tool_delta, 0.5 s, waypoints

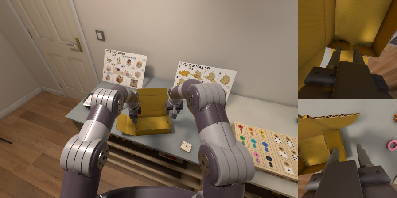R 153 642 550, 8 96 27, 100 -9 4, 54. L -94 701 540, -1 99 11, 6 11 -99, 39. Base. Camera 776, 0 69 72, 100 0 0

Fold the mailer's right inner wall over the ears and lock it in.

R500465545500522499501 L499502508499500500501 B500500500
